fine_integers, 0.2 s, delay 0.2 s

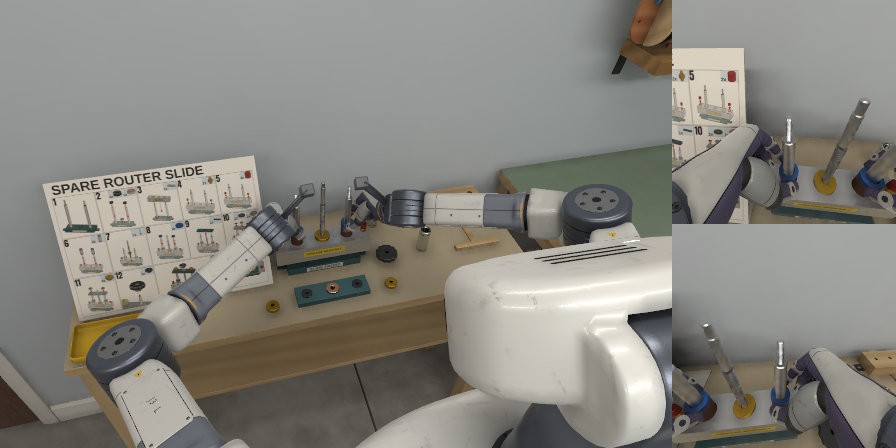R 734 -64 117, 22 52 -83, 92 -39 0, 14, tips 15 25 124, 15 66 126, 6 43 74, -10 40 65, -21 39 59. L 735 63 118, 21 -52 -82, -92 -38 0, 14, tips 15 -25 124, 15 -66 125, 7 -43 74, -10 -40 65, -21 -40 59. Base. Camera -30 203 890, 69 -21 -70, -26 -96 4
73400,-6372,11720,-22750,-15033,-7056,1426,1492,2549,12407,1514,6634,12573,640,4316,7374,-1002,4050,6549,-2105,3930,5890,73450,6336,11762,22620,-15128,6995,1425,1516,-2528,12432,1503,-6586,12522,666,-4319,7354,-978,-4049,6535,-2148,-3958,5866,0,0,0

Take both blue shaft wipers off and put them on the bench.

73410,-6267,15175,-22742,-15038,-7048,0,1592,3349,12207,1614,5534,12273,648,4322,6843,-999,4049,6121,-2009,4033,5510,73473,6302,15246,22612,-15132,6992,0,1516,-3328,12232,1667,-5597,12306,673,-4326,6826,-976,-4049,6106,-2048,-3958,5566,0,-8,0
